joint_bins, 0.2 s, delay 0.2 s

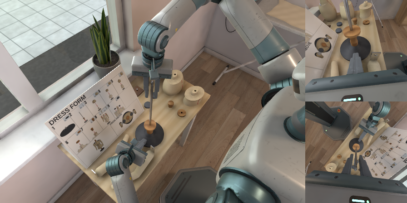R joints 117 17 -99 112 -66 81 -31, 471 3 343, -1 0 -100, 85 53 -1, 23. L joints 7 24 -18 121 -117 83 -43, 458 66 29, 13 -74 -66, -99 -17 0, 0. Torso joints 685. Base. Camera 194 383 948, 34 -48 -81, -79 -62 4

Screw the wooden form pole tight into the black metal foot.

118 129 140 128 122 139 49 46 128 128 128 128 128 128 128 0 128 128 128 128
